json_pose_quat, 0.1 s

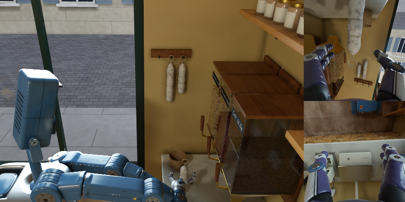R 547 -225 342, 0 0 -100, 0 100 0, 126, tips 0 -75 146, 12 74 147, -12 74 147. L 718 255 199, 23 95 -19, -97 23 -2, 99, tips 0 58 146, 12 -59 147, -12 -59 147. Camera 539 -838 1236, 1 88 -47, 100 0 1
{"right": {"position": [0.547, -0.225, 0.342], "rotation": [0.002, 0.000, -1.000, 0.000], "gripper": 0.126, "thumb": [0.000, -0.075, 0.146], "index": [0.012, 0.074, 0.147], "middle": [-0.012, 0.074, 0.147]}, "left": {"position": [0.718, 0.255, 0.199], "rotation": [0.501, -0.485, 0.602, 0.390], "gripper": 0.099, "thumb": [0.000, 0.058, 0.146], "index": [0.012, -0.059, 0.147], "middle": [-0.012, -0.059, 0.147]}}

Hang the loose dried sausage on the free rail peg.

{"right": {"position": [0.547, -0.225, 0.343], "rotation": [0.001, 0.000, -1.000, 0.000]}, "left": {"position": [0.717, 0.256, 0.195], "rotation": [0.501, -0.475, 0.607, 0.395], "gripper": 0.102, "thumb": [0.000, 0.060, 0.146], "index": [0.012, -0.059, 0.146], "middle": [-0.012, -0.059, 0.146]}}
